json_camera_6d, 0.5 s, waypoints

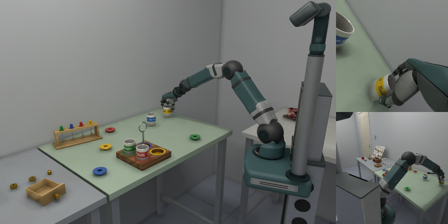R -3 -27 1846, -3 80 60, -79 -39 47, 40, tips 15 9 125, 15 83 125, 6 43 74. Base. Camera 614, 0 -95 -31
{"arm": {"position": [-0.003, -0.027, 1.846], "rotation": [-0.614, 0.461, -0.641, -0.789, -0.392, 0.474], "gripper": 0.040, "thumb": [0.015, 0.009, 0.125], "index": [0.015, 0.083, 0.125], "middle": [0.006, 0.043, 0.074]}, "base": [0.000, 0.000, 0.000]}

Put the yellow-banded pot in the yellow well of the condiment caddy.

{"arm": {"position": [-0.003, -0.025, 1.846], "rotation": [-0.612, 0.461, -0.642, -0.790, -0.392, 0.472], "gripper": 0.020, "thumb": [0.016, 0.017, 0.124], "index": [0.016, 0.073, 0.125], "middle": [0.006, 0.043, 0.072]}, "base": [0.000, 0.000, 0.000]}
